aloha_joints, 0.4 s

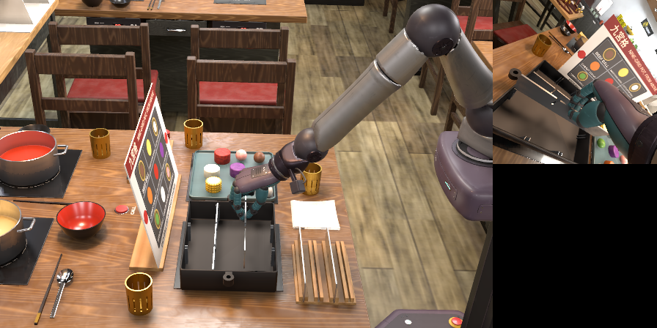R joints -33 46 -25 104 10 -9 9, 615 91 131, 12 -11 -99, 99 0 12, 0, tips 15 40 124, 24 53 125, 6 53 125, -10 42 56, -22 42 51. Torso joints 699. Base. Camera 647 1340 1060, -2 -84 -54, -100 1 3
[-0.577, 0.810, -0.444, 1.823, 0.182, -0.148, 0.157, 0.00, 0.015, 0.040, 0.124, 0.024, 0.053, 0.125, 0.006, 0.053, 0.125, -0.010, 0.042, 0.056, -0.022, 0.042, 0.051, 0.699, 0.000, 0.000, 0.000]

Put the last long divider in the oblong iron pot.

[-0.508, 0.838, -0.371, 1.819, 0.160, -0.197, 0.171, 0.00, 0.017, 0.052, 0.119, 0.022, 0.047, 0.123, 0.005, 0.046, 0.122, -0.010, 0.042, 0.056, -0.021, 0.042, 0.051, 0.699, 0.000, 0.000, 0.000]
